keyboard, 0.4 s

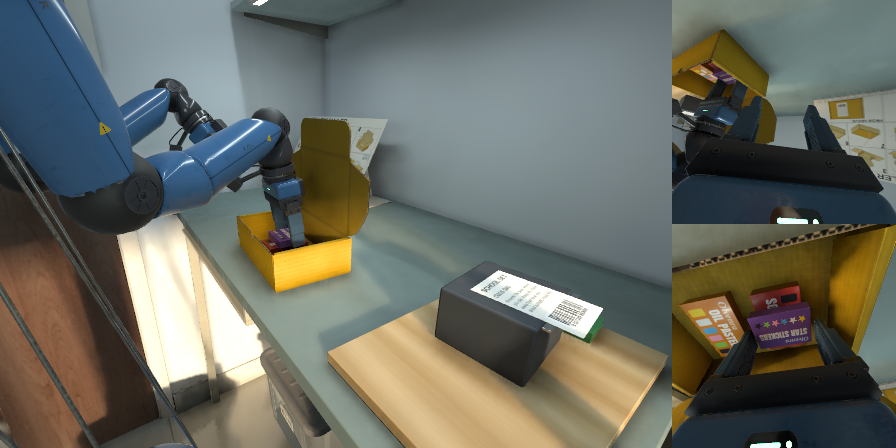R -100 259 660, 12 99 7, -50 0 87, 81. L -239 143 810, 67 74 -6, 9 0 100, 60. Base. Camera 298, 0 34 94, 100 -1 0

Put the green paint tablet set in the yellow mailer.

R> d2 r62 s3 x3
